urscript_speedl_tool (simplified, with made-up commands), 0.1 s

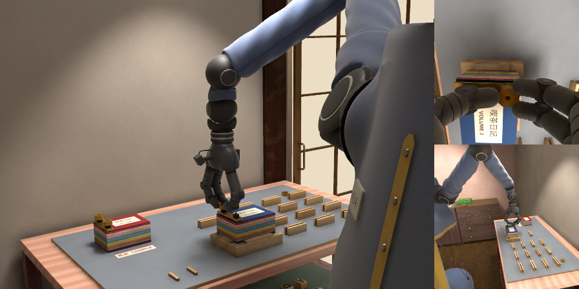R 6 435 1325, 0 100 0, -53 0 85, 14, tips 0 -20 158, 15 16 159, -15 17 160. Base. Camera 552, 0 20 98, 100 2 0

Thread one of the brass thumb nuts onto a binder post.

speedl(in_tool([0.000, 0.000, 0.000, 0.00, 0.00, 0.00]), a=5)
rq_move(226)
set_thumb([0.000, -0.011, 0.000])
set_index([0.000, 0.010, 0.000])
set_middle([0.000, 0.010, 0.000])
set_base([0.000, 0.000, 0.00])
